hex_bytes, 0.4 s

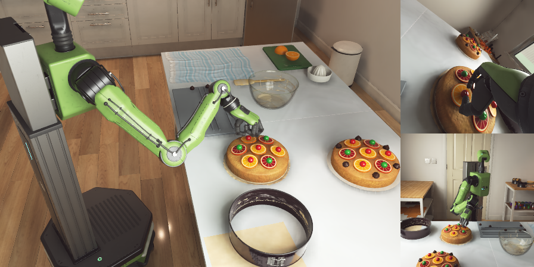R 186 835 1073, 7 99 -15, 94 -12 -32, 13, tips 17 25 107, 19 62 108, 7 44 66, -10 41 59. Base. Camera 907, 0 61 80, 100 0 0

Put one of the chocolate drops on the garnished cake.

A1B68568B8E6855664B9A7EA7C07F77E689E7EF8007FD85A8007F3841800800800
